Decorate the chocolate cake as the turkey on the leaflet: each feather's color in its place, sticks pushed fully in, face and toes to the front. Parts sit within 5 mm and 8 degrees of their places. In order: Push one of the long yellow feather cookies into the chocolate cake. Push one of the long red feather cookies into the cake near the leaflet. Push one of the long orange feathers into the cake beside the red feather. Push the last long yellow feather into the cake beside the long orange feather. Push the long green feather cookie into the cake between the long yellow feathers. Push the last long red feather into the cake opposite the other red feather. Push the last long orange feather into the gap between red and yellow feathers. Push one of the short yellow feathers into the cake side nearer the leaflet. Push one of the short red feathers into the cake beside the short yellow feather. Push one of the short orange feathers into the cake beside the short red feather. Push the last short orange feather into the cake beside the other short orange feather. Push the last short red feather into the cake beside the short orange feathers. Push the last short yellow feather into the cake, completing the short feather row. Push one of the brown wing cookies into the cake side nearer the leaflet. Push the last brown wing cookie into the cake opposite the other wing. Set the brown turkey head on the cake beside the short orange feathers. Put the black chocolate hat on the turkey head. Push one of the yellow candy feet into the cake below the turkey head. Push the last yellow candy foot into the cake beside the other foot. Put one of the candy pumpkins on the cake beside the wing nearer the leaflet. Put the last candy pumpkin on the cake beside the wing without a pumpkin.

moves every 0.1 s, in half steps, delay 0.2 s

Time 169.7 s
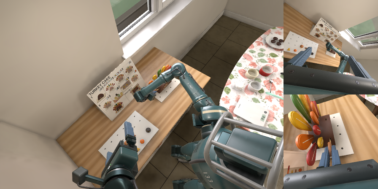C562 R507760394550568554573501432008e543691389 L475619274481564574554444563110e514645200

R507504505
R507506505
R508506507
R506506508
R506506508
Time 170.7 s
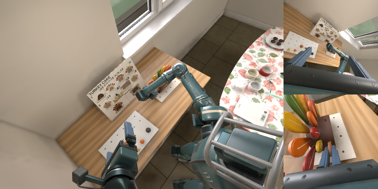C562 R510763397551568554573500431008e546693390 L475619274481564574554444563110e514645200

R508506507
R508506507
R507506505
R502504503
hold
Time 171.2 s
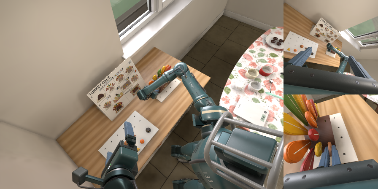C562 R512765399550568554573500431008e548693391 L475619274481564574554444563110e514645200

hold
hold
hold
hold
R502504503
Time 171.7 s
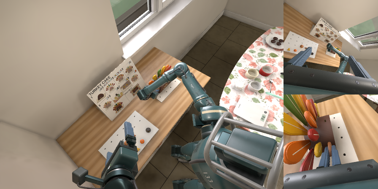C562 R512765400551567554573500431008e548694391 L475619273481564574554444563110e514645200

hold
R500500500
hold
hold
hold
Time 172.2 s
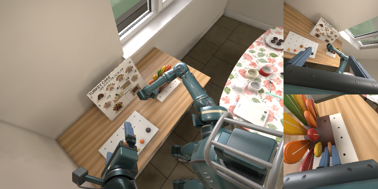C562 R512765400551567554573500431008e548694391 L475619274481564574554444563110e514645200

hold
hold
hold
hold
hold
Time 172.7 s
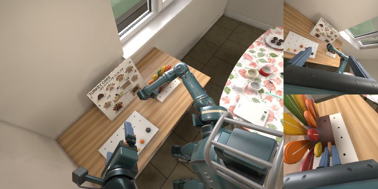C562 R512765400550568554573500431008e548694391 L475619274481564574554444563110e514645200

hold
R498500501500500500508
hold
hold
hold
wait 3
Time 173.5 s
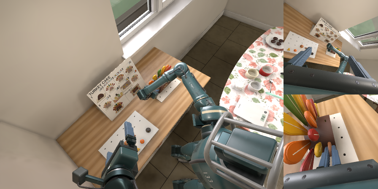C562 R512765400551568554572500431008e548694391 L475619274481564574554444563110e514645200

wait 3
R496494495
R485478481
R474468470
R467476468
R460494462498500501500
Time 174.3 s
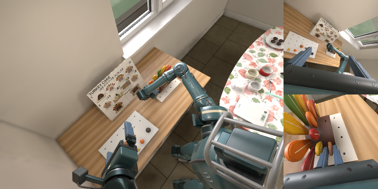C562 R511763398550568554573500431016e547693390 L475619274481564574554444563110e514645200

R446512444495500504500
R434520422491500507500
R429516400486498508500
R429506383483498511500
R435492375483498514500e442492452
